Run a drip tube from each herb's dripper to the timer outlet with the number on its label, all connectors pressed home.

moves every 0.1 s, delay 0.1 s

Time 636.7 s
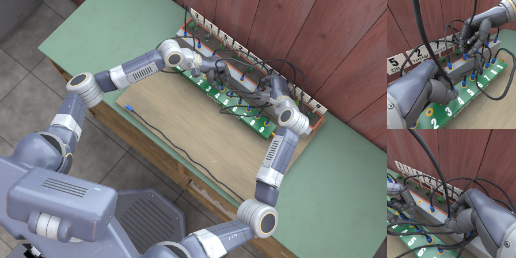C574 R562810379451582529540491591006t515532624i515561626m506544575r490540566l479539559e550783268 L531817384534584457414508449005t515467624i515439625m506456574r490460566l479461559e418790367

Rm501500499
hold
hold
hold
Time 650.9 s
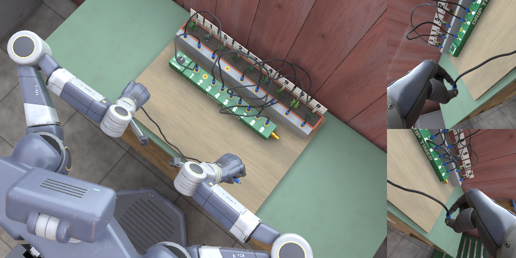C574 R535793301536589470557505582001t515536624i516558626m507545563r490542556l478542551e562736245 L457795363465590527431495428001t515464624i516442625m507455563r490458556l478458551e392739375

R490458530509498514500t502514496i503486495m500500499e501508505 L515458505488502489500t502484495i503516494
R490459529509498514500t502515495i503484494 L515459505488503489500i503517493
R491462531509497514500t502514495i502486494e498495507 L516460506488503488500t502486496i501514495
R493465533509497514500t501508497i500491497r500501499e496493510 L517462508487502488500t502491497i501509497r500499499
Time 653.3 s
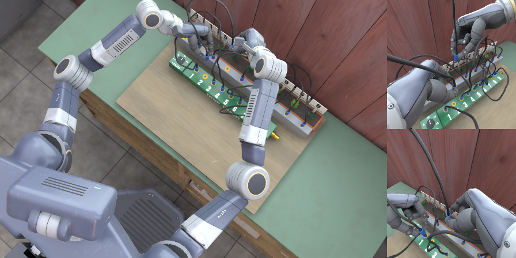C574 R537779401447582523539500592000t515536624i516558625m507545563r490543556l478542551e541759290 L515788398534581453418500443002t516465624i516441626m507455563r490457556l478458551e412777374

R500546498m500500501r500500501 L499543499e499521491
R499542498 L499539499
R500533498t501507498 L499530499500500500500
R500524498 L500522498t500492498i502509497
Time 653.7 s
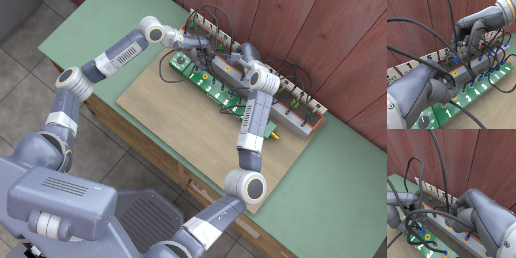C574 R537800401447582523540500592001t515536624i516559626m507545563r490543556l478542551e540771288 L515808398534581453418500443002t516464624i516441626m507455563r490457557l478458551e411787369

R500515498 L500515498i502510497
R499508499 L500509498t500490497i502511496
R499504499 L500504499t501487496i502513496r500500499
Lt501486495i502514495
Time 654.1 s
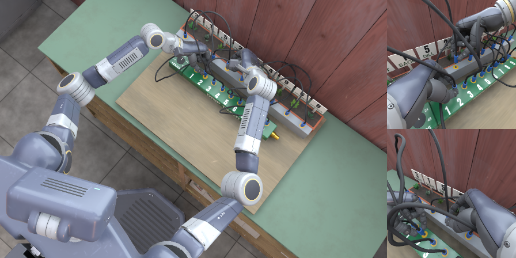C574 R537808401447582523540500592001t515535624i516559626m507545563r490543557l478542551e539775288 L515815398534582453418501442002t516465624i516442626m507455563r490457557l478458551e411791367

R500500498 L501500499t501484494i502516494m500500499
Lt501482494i502518493
Li503518493
hold
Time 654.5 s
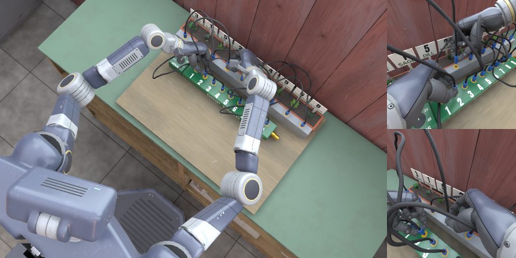C574 R537808401447582523540500592001t515535624i516559626m507545563r490543557l478542551e539775288 L515816398534582453418501442001t515464624i516442626m507455563r490457556l478458551e411791367

hold
hold
hold
hold
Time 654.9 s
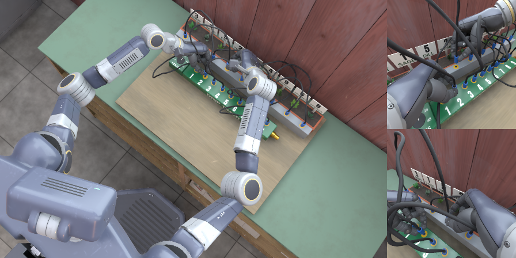C574 R537808401447582523540500592001t515535624i516559626m507545563r490543557l478542551e539775288 L515816398534582453418501442001t515464624i516442626m507455562r490457556l478458551e411791367

hold
hold
hold
hold
R499503498501500499500 L500502498502501502500
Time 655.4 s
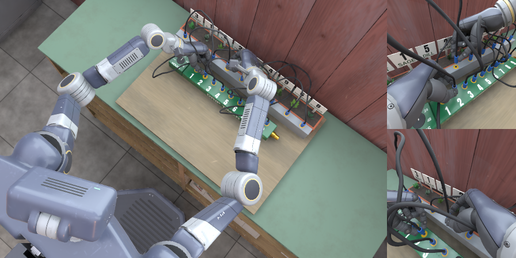C574 R537808401447582523540500592001t515535624i516559626m507545563r490543557l478542551e539775288 L515816398534582453418501442001t515464624i516442626m507455562r490457556l478458551e411791367

R499506498502500498500 L500505498504500503500
R500507498t501509498i501491497 L500505498503500502500
R500506499t501510497i502489496 L500505499
R499506499t501512496i502487496r500500499 L500505499
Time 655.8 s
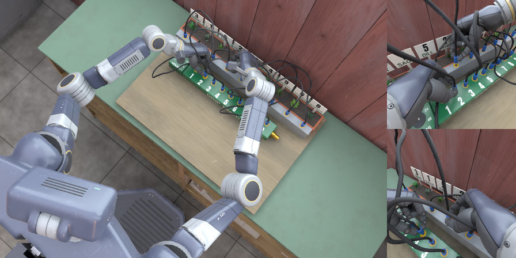C574 R537810401449583524539498592001t515535624i516559626m507545563r490543557l478542551e539776287 L515817398531584457418501442001t515464624i516442626m507455562r490457556l478458551e411791367

R499505498t502514495i503486495 L500504499t502484494i503516494
R500504498t502516494i503484494 L500503499t501489496i502511496
R500504498t502517494i503482493m500500499 L499504499t501487496i502513496
Lt501486495i502515495
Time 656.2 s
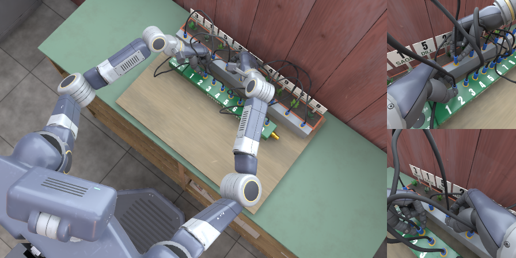C574 R537812401449583524539498592000t515536624i517558626m507545563r490543556l478542551e539777287 L515819398531584456418501443001t515464624i516442626m507455562r490457556l478458551e411792367

R499504499 Lt501484495i502516494
Lt501482494i503518493
hold
hold
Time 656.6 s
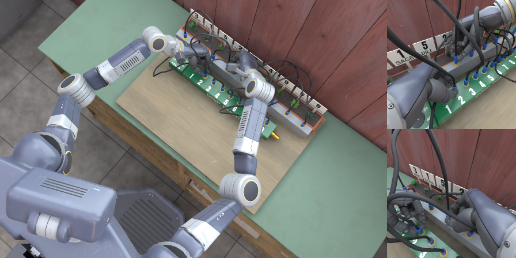C574 R537812401449583524539497592000t515536624i516558625m507545562r490543556l478542551e538777287 L515819398532584456418501443001t515464624i516442626m507455562r490457556l478458551e411792367

hold
hold
hold
hold
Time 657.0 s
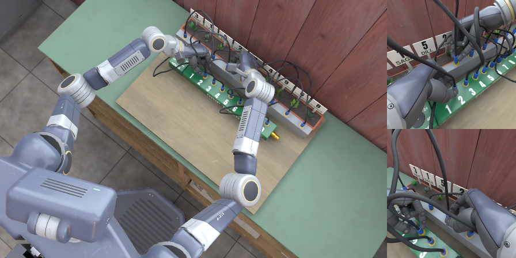C574 R537812401449583524539497592000t515536624i516558625m507545562r490543556l478542551e538777287 L515819398532584456418501443000t515464624i516442626m507455562r490457556l478458551e411792367

hold
hold
hold
R500506498t502520492i503480491 L500504499t502479492i504521491
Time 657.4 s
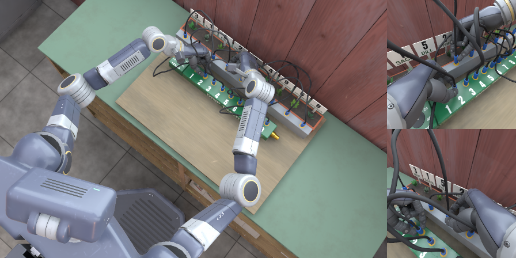C574 R537812401449583524539497592000t515536624i516558625m507545562r490543556l478542551e538777287 L515819398532584456418501443000t515464624i516442626m507455562r490457556l478458551e411792367

R500508498t503527488i505473487m500500501 L500506499t503472487i505528486
R500509498t503528487i506472486 L500508499t503470487i506529486
R500511499 L500509499
R500512499 L500510499
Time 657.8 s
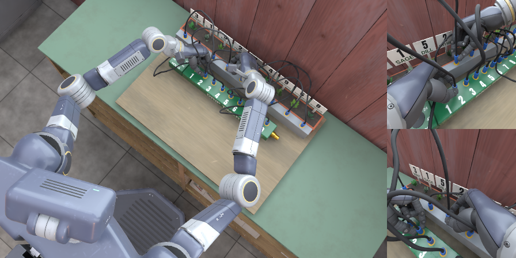C574 R537813401449582525540497592000t516537624i516558625m507545563r490543556l478542551e538778287 L515820398532584456418501442000t516463624i516443625m507455562r490457556l478458551e411792367

R500513499 L500511499
hold
L500509499
R499508498 L500507499
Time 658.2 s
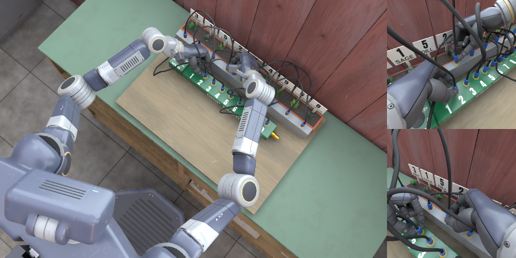C574 R538813401449582525540497592000t518538624i516558625m507545563r490543556l478542551e538778288 L515820398532584457418502442000t517463624i516443626m507455562r490457556l478458551e411793366

R498505498 L500505498
R498503499 L500503497e499497502
R498502499 L500501497
R498502498
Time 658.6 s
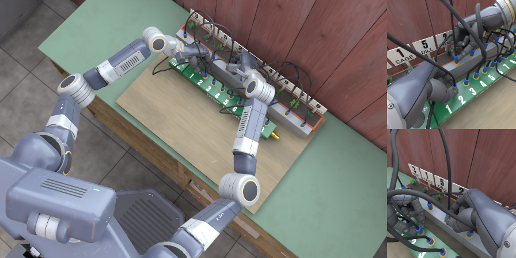C574 R537813401449582524540497592000t517537624i516558625m507545563r490543556l478542551e538778288 L515820398532584456418501442000t516463624i516442626m507455562r490457556l478458551e411792367

R498502498
hold
hold
hold
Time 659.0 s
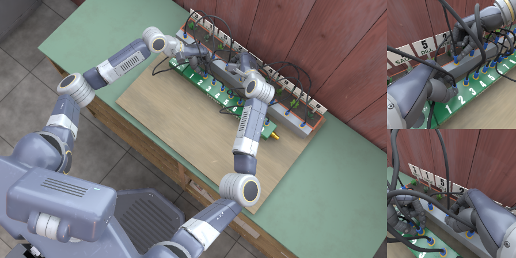C574 R537813401449583524540498592000t517537624i516558625m507545563r490543556l478542551e538778287 L515820398531584456418501442000t516463624i516442626m507455562r490457556l478458551e411792367

hold
hold
R500499499 L500499499500500500500
hold
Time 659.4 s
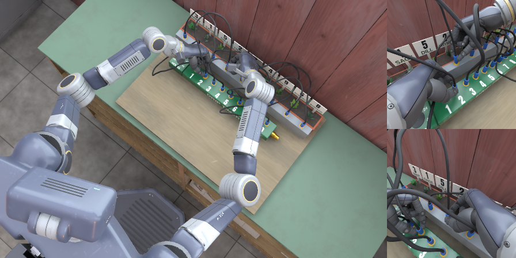C574 R537813401449583524540498592000t517537624i516558625m507545563r490543556l478542551e538778287 L515820398531584456418501442000t516463624i516442626m507455562r490457556l478458551e411791367

L500500499
hold
L500499499
hold
hold
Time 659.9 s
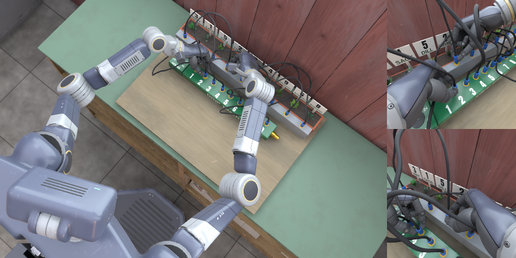C574 R537813401449583524539498592000t517537624i516558625m507545563r490543556l478542551e538777287 L515820398531584456418501442000t516463624i516442626m507455562r490457556l478458551e411791367

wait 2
R499499498500500500500t501526489i505473488 Lt503473488i506528487m500500501
Rt500515494i503484493m500500502r500499502l500499502 Lt501484494i503517493m499500502r500500503l500501501
Rt499501499i501497498m499499507r500498506l501498506 Lt500498498i501503498m499501506r500504505l501502506
Rt499495501i500503500m499499509r500498509l501498505 Lt499504500i500497500m500501506r500503509l501502505
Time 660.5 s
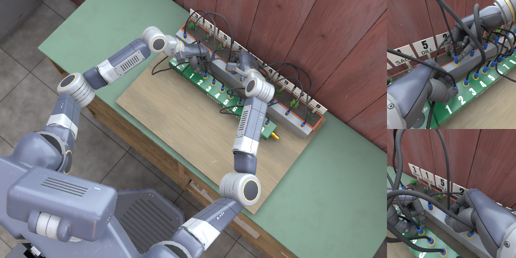C574 R537813401449583523539498592000t516537624i516558625m507545564r490542557l478541552e538777287 L515820398531584456418501442000t516464624i516442626m506455564r490457557l478459552e411791367

Rt498495501l500499504 Lt499504500i499496500m500501505
Ri499502501m500500505r500499504l500499503 Lt499503500i499497500l500500502
R499497498502500500500t499498500i499501500l500499504 L500497497501500498500t500502500m500500502
R497492497505500499500t500500499r500500501l500500504 L500492496504501495500m500500502r500500501l500500502
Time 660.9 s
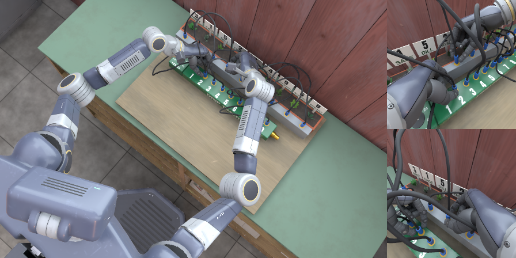C574 R537813401449583524539498592006t515532625i516562626m506544573r490540565l478539558e538777287 L515820398532584456418501442006t515468624i515438625m506456570r490460565l479461557e411791367

R497490496506500498500t500501500l501500504 L499490496505501494500t500499500i500501500m500500502l500500502
R498493497504500499500l501500503 Lt500499500i500501500m500500502
R499497498 Lm500500502
Lm500500502l500500501
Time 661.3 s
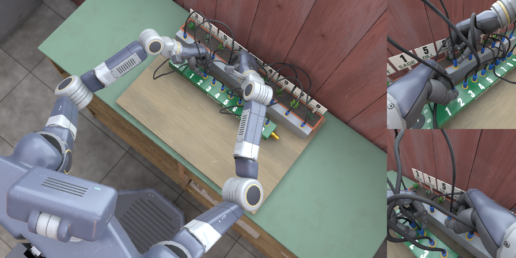C574 R536810401451582529539492592005t515532625i515562625m506544574r490540566l479539562e540779284 L515817397537584460418509443005t515468624i515439625m507456572r490460566l478461559e408794366

hold
Lm500500501
Rl500499500 L500499498
R499499497l500499499 L500499497
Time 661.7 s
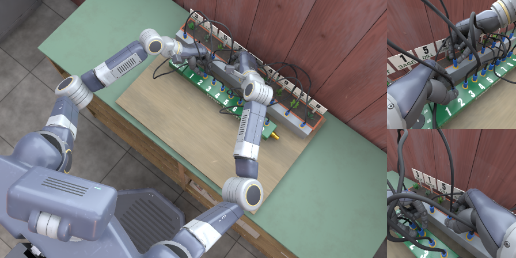C574 R536810401451582528539492592005t515533625i515562625m506544574r490540566l479539562e540779284 L515817398537584460418509443005t515468624i515439625m507456574r490460566l478461560e408794366

hold
R500499497l500500499
Rl500500499
Rl501500498
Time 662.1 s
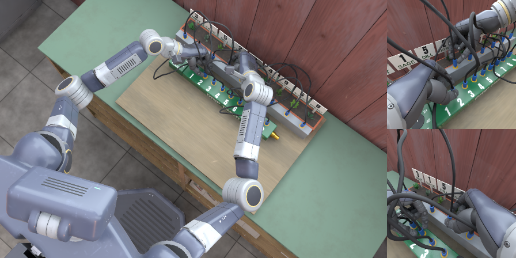C574 R536810400451582529539492592005t515533625i515562625m506544574r490540566l479538561e540780284 L516817397537584460418509443005t515468624i515439625m507456574r490460566l478461560e408794366

hold
R500499499 L500500499
R502499500l500501499 L500500501
R503499501 L499499503
R502499500
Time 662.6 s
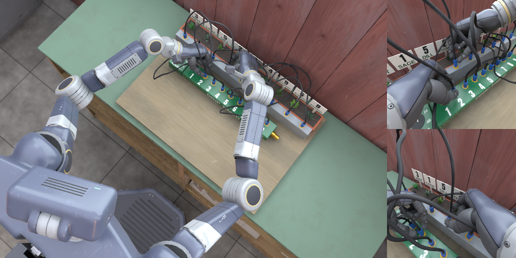C574 R537809401451582529539492592005t515533625i515562625m506544574r490540566l479539559e540779284 L515817398537584460418509443005t515468624i515439625m507456574r490460566l478461560e409794366

hold
Rt500502500i500499500 Li500501500
Rt500506500i500495500 Lt500496500i501505500
hold
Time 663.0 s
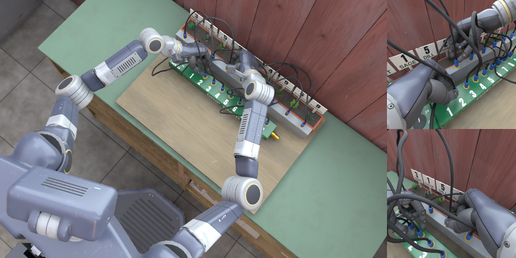C574 R537809401451582529539492592004t515534625i515561625m506544574r490540566l479539559e540779285 L515817398537584460418509443005t515467624i515439625m507456574r490460566l478461560e409793366

Rt500506500i501495500 Lt500496500i501505500
Rt500500499i501494500 Lt500501500i500505500
Rt501506498i501495498 Lt500499500i500503500
Rt501511497i502489497m500500498r500500498l500500498 Lt500494499i500505498l501500499
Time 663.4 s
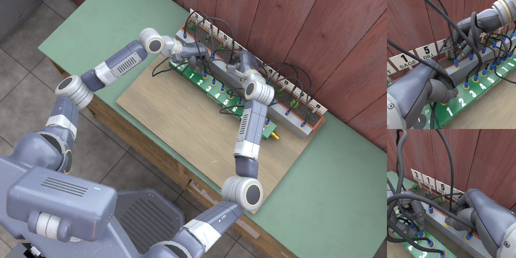C574 R537809401451582529539492592000t515536625i516557626m506544574r490540566l479539559e540779285 L515817398537584460418509443000t515465625i516444626m507456574r490460566l478461560e409793366

Rt501513497i502490496m500500497r500500497 Lt500491498i501507497m500500497r500500497l501500497
Rt501513496i502488496m500500497l500500497 Lt500492498i501505498
R499500498t501514495i502487495m500500497r500500497 L500500499i501506498m500500497r500500497
R499501497t500512496i501489496m500500497r500500497l501501498 L500501499m500500497r500500497l500500498
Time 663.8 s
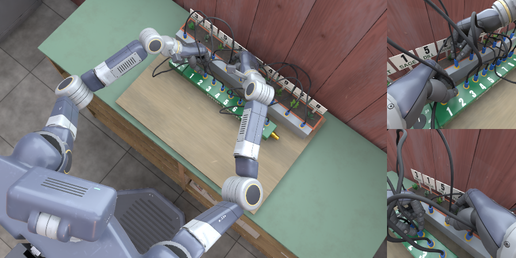C574 R537809401451582529539492592000t516539625i517556626m506544571r490540563l479539557e540779285 L515817398537584460418509443000t515464625i516445625m507456571r490460563l479461557e409793366

R499503497t500508498i500492498m500500497l501501498 L500503499m500500497l500500498
R499506497t500507498i500493498m500500497r500500497l500501498 L500505498t500492498i501507498m500500497r500499498l500499498
R499509497t500508497i501491497m500500497l500500498 L500507497m500500497r500499498l500499498
R499510498t500510497i502489496m500500497r500501498l500500498 L500508497t500492498
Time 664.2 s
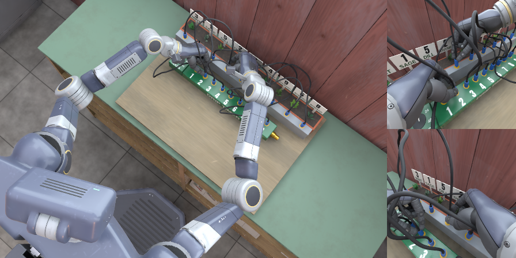C574 R537810400451582529539491592000t516540625i516557626m506544567r490540560l479541554e540780284 L515817398537584460418509443000t515463624i516445626m507456568r490460561l479460555e409794366

R499511499t500511497i502488496m500500497r500501498l500501498 L501509498i501508497r500499498
Rt500512496i502487495
Rt500513496i502485495m500501498r500501498l500501498 Lr499499500
Lm500500501
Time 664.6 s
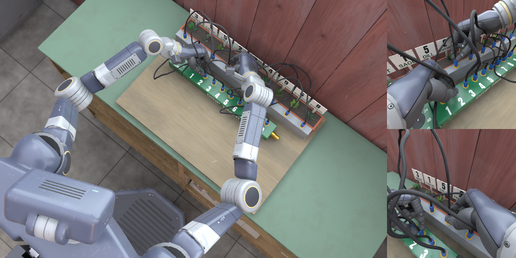C574 R536810400451582530539490591000t517540624i516557626m506544564r490541558l478542552e540780284 L515818398537584460418510443000t516463625i516445625m507456566r490459559l479460554e409794365

hold
Rm500500499r499501499
R499509498
R498509496
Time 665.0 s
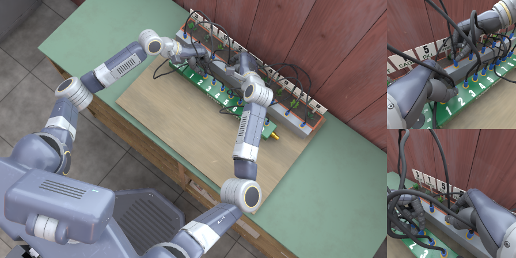C574 R536810400451582530539490591000t517541625i516558626m506545563r490542556l478542551e540780284 L515818398537584460418510443000t516463625i516445625m507456567r490459559l478460554e409794365

hold
hold
hold
hold
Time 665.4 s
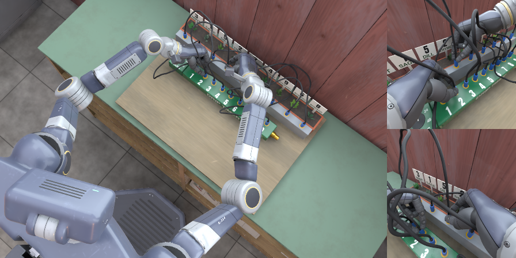C574 R536810400451582530539490591000t517540625i516557626m506545563r490542556l478542551e540781284 L515818398537584460418510443000t516463625i516445625m507456567r490459559l478460554e409794365

hold
hold
hold
hold
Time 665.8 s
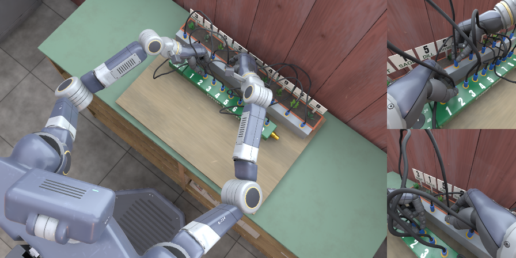C574 R536810400451582530539490591000t517540625i516557626m506545563r490542556l478542551e540781284 L515818398537584460418510443000t516463625i516445625m507456567r490459559l478460554e409794365

hold
hold
hold
hold
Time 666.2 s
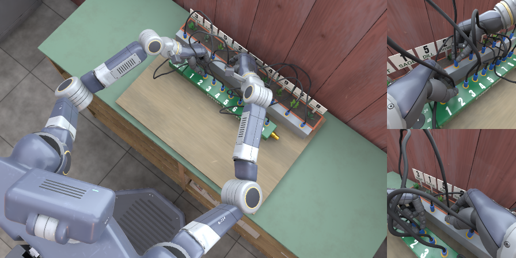C574 R536810400451582530539490591000t517540625i516557626m506545563r490542556l478542551e540781284 L515818398537584460418510443000t516463625i516445625m507456567r490459559l478460554e409794365

hold
R499510498 L500509498
R499511497
R500514497 L500512498
R501518498 L500515499
R501521498 L500518500
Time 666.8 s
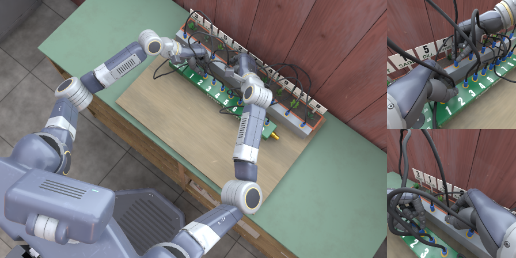C574 R536810399451582530539490591000t517540625i516557626m506545563r490542556l478542551e540781283 L515818398538584460418510443000t517463625i516445625m507456567r490459559l478460554e409795365

R501524498t499511496i502487495r500501500 L501521500
R501527499t499508497i502489497m500500501r500500501l500499501 L501524500
R500528499t498509497m500499503r500500502l501499502 L500523501
R500526498 L499523500
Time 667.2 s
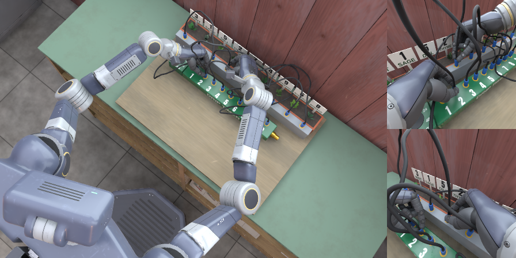C574 R537812399451581531539489591000t518540625i516557626m506545563r490543556l478542551e539782284 L515819398539583461419511443000t519463625i516445625m507456567r490459559l478460554e409795364

Rm500499503r500499502l501499502
R501526499
hold
hold
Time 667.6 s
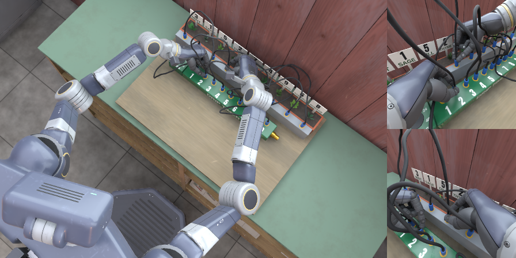C574 R537812399451581532539488591000t519541625i517558627m506544566r490542559l479541553e539782284 L515819398539583461419512443000t519463624i516444625m507456567r490459559l478460554e409796364

hold
hold
hold
hold
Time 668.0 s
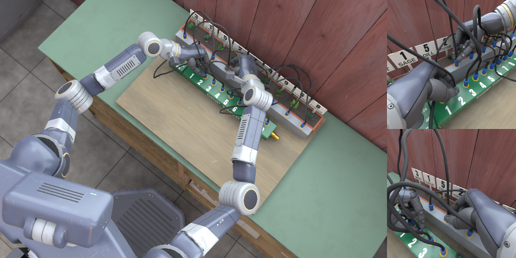C574 R537812399451581532539488591000t519541625i517558627m506544567r490541559l479541553e539782284 L515819398540583461419512443000t519463624i516444625m507456567r490459559l478460554e409796364

hold
hold
hold
hold
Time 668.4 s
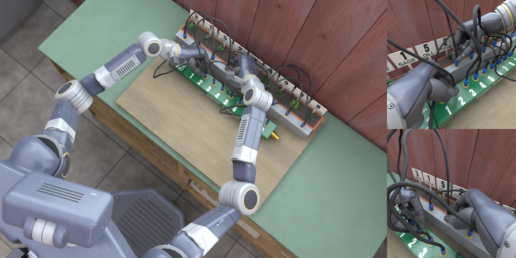C574 R537812399451581532539488591000t519541625i517558627m506544567r490541559l479541553e539782284 L515819398540583461419512443000t519463624i516444625m507456567r490459559l478460554e409796364

R500524499t496507497i500490496m500500501r500500501l500500501 L500521500t497494498i501508498r500500501l500500501
R500522500t496502499i500495498m500500503r500500502l500500503 L500519500t496498499i500503499m500500502r500500502l500500502
R500518501t496495500i499501499m500500506r500500504l500499503 L501515500t496503500i500497500r500500504
R499514501t496493500i499503499r500500504 L501510499t496504500i499495500r500500504l501502504
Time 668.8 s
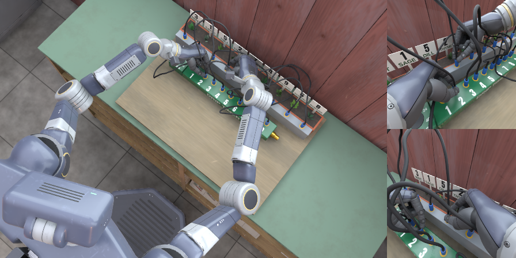C574 R537812399451581531539488591000t519540624i516557626m506544568r490541560l479541553e539782284 L515819398539583461419511443000t519463624i516444626m507456568r490459560l478460555e409796364

R499509501t495493500i499504499m500500505l501497504 L501506499t496504500i499494500m500500502
R497501501t494494500i499502499m500500502r500500502l501498505 L502495499t497503500r500500502l501501503
R495492499t497497499r500500502 L499487499i500499500m500500502r500500502e498492505
R497490496i500500501l500499505 L495483501m499500502
